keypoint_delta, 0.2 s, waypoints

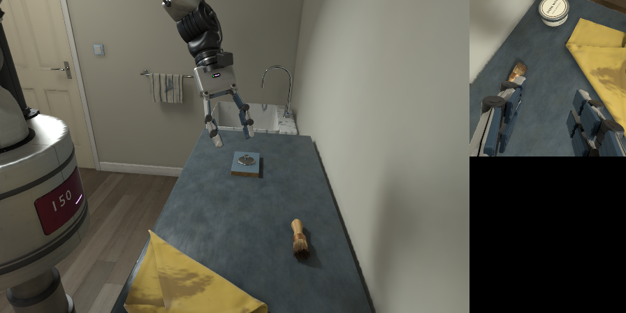R 4 257 603, 33 84 -44, -94 23 -26, 58. Camera 543, 2 46 89, 100 -3 0

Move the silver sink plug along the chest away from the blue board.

R515518542489515519486517538
